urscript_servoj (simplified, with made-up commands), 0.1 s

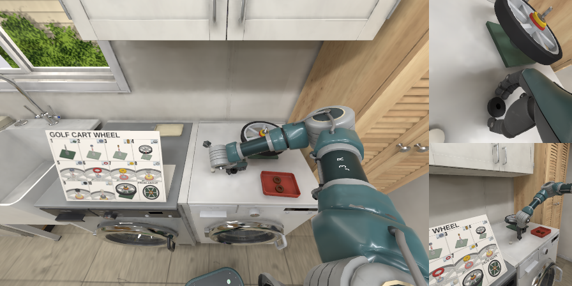R joints 90 42 -120 110 -127 92 -37, 494 -223 868, 0 -3 -100, 41 -91 3, 42, tips 15 18 124, 24 75 126, 6 75 126, -10 40 66, -22 39 59. Torso joints 729. Base. Camera 132 -26 1452, 68 -19 -71, -27 -96 0
servoj([1.5670, 0.7393, -2.1023, 1.9177, -2.2120, 1.6041, -0.6540])
rq_move(143)
set_thumb([0.015, 0.018, 0.124])
set_index([0.024, 0.075, 0.126])
set_middle([0.006, 0.075, 0.126])
set_ring([-0.010, 0.040, 0.066])
set_little([-0.022, 0.039, 0.059])
set_torso([0.729])
set_base([0.000, 0.000, 0.0000])

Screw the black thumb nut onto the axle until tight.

servoj([1.5623, 0.7385, -2.1040, 1.9155, -2.2174, 1.6004, -0.6512])
rq_move(145)
set_thumb([0.015, 0.018, 0.125])
set_index([0.024, 0.075, 0.125])
set_middle([0.006, 0.075, 0.125])
set_little([-0.021, 0.039, 0.060])
